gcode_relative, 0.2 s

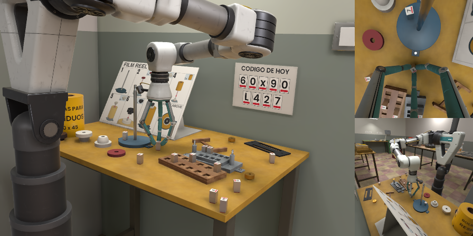R 429 25 830, 0 0 -100, 94 -34 0, 15, tips 0 -15 199, 10 6 199, -12 8 200. Base. Camera -329 -737 1162, 73 65 -23, 67 -74 3

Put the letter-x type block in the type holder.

G91 G1 X0.7 Y0.3 Z15.1 A0.0 B0.0 C0.0 S0.4
